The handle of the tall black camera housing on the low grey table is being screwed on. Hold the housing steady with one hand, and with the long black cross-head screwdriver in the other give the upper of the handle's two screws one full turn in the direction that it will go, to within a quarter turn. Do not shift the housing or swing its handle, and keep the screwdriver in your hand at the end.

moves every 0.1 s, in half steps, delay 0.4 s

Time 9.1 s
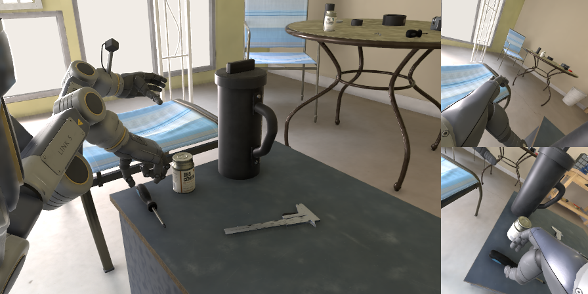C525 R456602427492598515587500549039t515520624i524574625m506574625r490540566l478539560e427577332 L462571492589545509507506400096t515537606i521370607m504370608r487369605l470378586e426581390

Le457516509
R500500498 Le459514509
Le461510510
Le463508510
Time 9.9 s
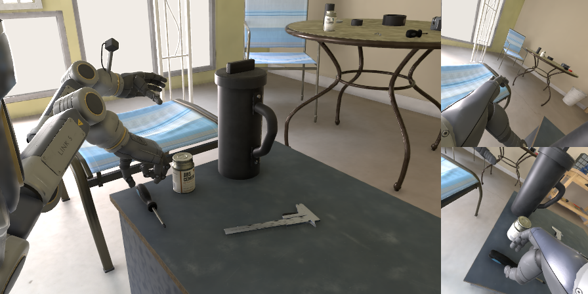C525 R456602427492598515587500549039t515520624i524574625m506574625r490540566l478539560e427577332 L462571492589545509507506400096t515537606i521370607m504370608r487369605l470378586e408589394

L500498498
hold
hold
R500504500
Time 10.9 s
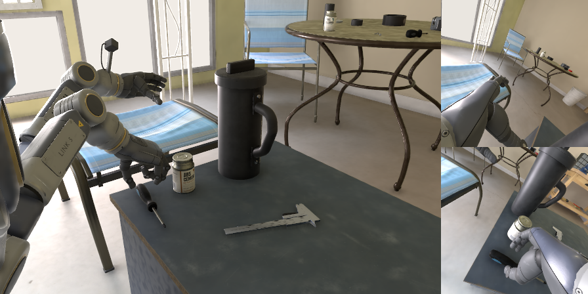C525 R456604427492598515587500549039t515520624i524574625m506574625r490540566l478539560e427577332 L462571492589545509507506400096t515537606i521370607m504370608r487369605l470378586e401590396

R500518498
R500514500
R500508500
hold
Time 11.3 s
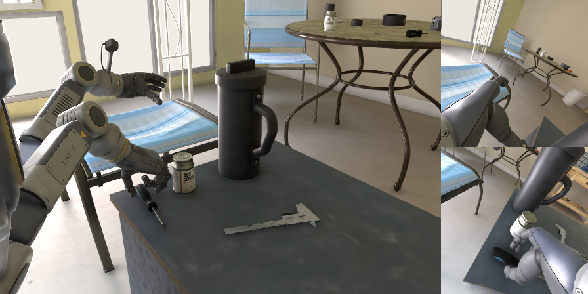C525 R456610428492598515587500549039t515520624i524574625m506574625r490540566l478539560e428579330 L462571492589545509507506400096t515537606i521370607m504370608r487369605l470378586e401590396

hold
hold
Rt500505500i500495500m500495500
hold
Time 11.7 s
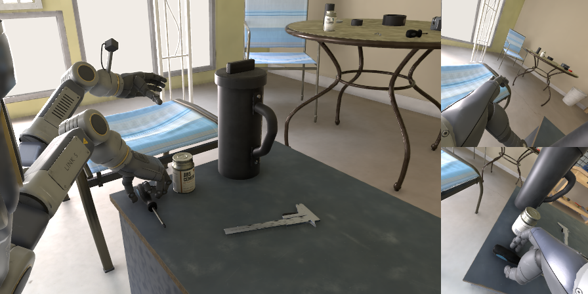C525 R456613428492598515587500549039t515520624i524574625m506574625r490540566l478539560e429580330 L462571492589545509507506400096t515537606i521370607m504370608r487369605l470378586e401590396

Rt500505500i500495500m500495500
Rt500504500i500495500m500495500
Rt500504500i500495500m500495500
Rt500504500i500494500m500495500
Rt500504500i500494500m500495500
Rt500504500i500494500m500495500
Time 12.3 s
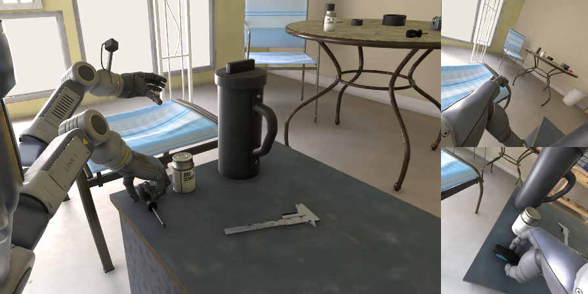C525 R456613428492598515587500549030t515524624i524569625m506569625r490540566l478539560e429580330 L462571492589545509507506400096t515537606i521370607m504370608r487369605l470378586e401590396

Rt500499500i500500499m500495500
R498500498t501509497i499495498m500497498r500500499l500500499
Rt502526491i498488496m500490495r500500497l501500497
Rt504539482i497481493m499484491
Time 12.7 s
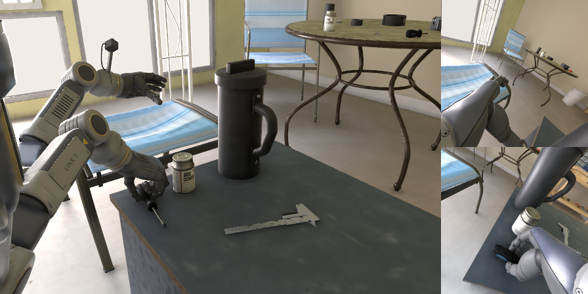C525 R456613428492598515587500549021t515528624i524564626m506564625r490540566l478539560e429580330 L462571492589545509507506400096t515537606i521370607m504370608r487369605l470378586e401590396

Rt505540480i497479491m499482490r500500497
Rt505540481i496478491m499481490r500500497l501500497
hold
Ri495479491r500500497
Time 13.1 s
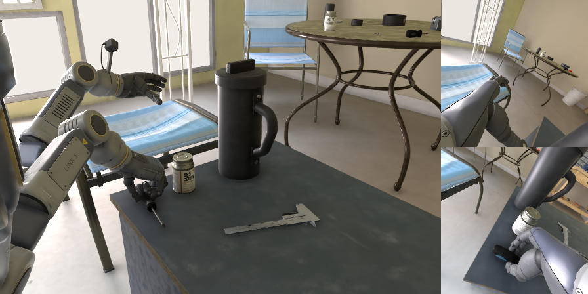C525 R456613428492598515587500549018t515529624i524562625m506561625r490540565l479539559e429580330 L462571492589545509507506400096t515537606i521370607m504370608r487369605l470378586e401590396

Rt506540480r500500497l500500498
hold
R500496498t507540480r500501497l500501498
R500490498
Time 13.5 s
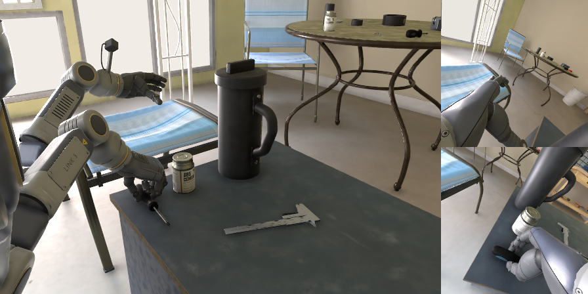C525 R455613428492598515587500549016t515530624i524561625m508561625r490540562l479539556e429580330 L462571492589545509507506400096t515537606i521370607m504370608r487369605l470378586e401590396

R500484500
R502478498502500502500m497480489r500501499l500501499
R504470496
R509462495506504505500
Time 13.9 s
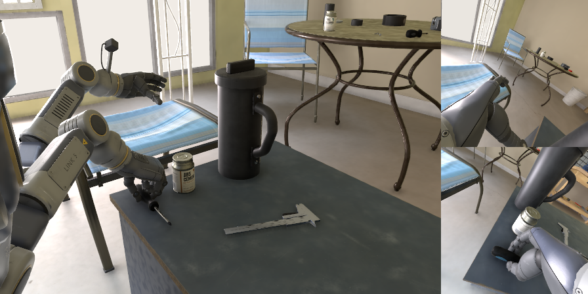C525 R456613428492598515587500549016t514530624i525560625m508561625r490540558l479539553e429580330 L462571492589545509507506400096t515537606i521370607m504370608r487369605l470378586e401590396

R517458492513506508500t507540480m502482491r499501499l500501499
R525460489517508512500 L500498496
R532464487521510514500 L503498494
R538466484524514517500e502512482 L505498494
